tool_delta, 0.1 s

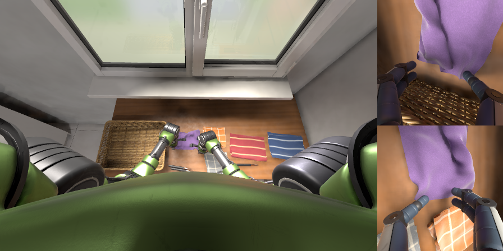R 74 987 245, -13 90 41, 6 -40 91, 44, tips 0 -31 146, 12 30 147, -12 30 146. L -106 980 276, -5 93 36, -2 36 -93, 91, tips 0 54 145, 12 -54 147, -12 -54 147. Base. Head 0 69. Camera 1016, 0 93 36, 100 0 0

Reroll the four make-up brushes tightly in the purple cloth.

R498486494497500500503t500498501i500500500m500500500 L499518493501500500502t500502500i500500500m500500500
